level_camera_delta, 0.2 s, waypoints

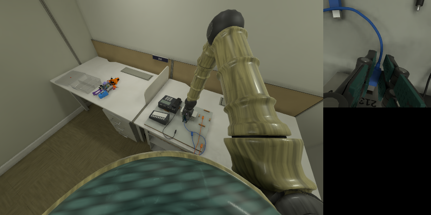R 217 828 541, 0 100 -2, -88 1 47, 15. Camera 898, 0 77 64, 100 0 0

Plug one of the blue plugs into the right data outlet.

R501500504500500500493
